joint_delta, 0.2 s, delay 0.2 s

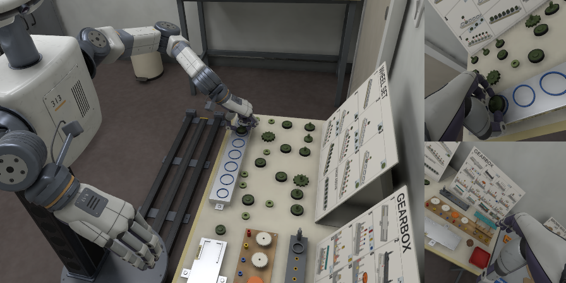R joints 4 112 17 120 98 -65 37, 460 -362 335, 0 0 -100, 100 0 0, 96, tips 15 -12 123, 21 106 124, 4 106 125, -13 107 122, -28 104 102. L joints 42 65 -58 120 34 -70 66, 511 299 30, 0 0 -100, -99 -17 0, 19, tips 17 -23 107, 17 -69 108, 6 -45 63, -10 -43 56, -22 -42 51. Torso joints 656. Base. Camera 747 -654 872, -26 70 -67, 96 26 -9

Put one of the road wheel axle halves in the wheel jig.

L497497498495497503499485t500495498i501506498m500500501r500500500l501501500
